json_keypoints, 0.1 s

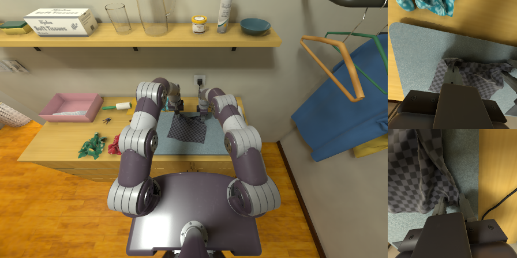R 590 -63 925, 0 0 -100, 100 1 0, 34. L 575 113 973, 0 0 -100, 0 -100 0, 2. Base. Head 0 57. Camera 14 0 1674, 54 0 -84, 0 -100 0
{"right": {"points": [589.9, -62.5, 1045.4, 563.2, -63.0, 925.4, 617.2, -62.7, 925.5]}, "left": {"points": [574.5, 113.0, 1093.1, 574.9, 101.6, 973.1, 574.8, 123.8, 973.1]}, "base": [0.0, 0.0, 0.000], "head": [0.001, 1.000]}

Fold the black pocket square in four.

{"right": {"points": [589.1, -62.3, 1043.4, 567.3, -62.8, 923.2, 613.3, -62.5, 923.6]}, "left": {"points": [574.7, 113.0, 1093.0, 575.0, 102.6, 973.0, 574.9, 122.8, 972.9]}, "base": [0.0, -0.1, 0.000]}
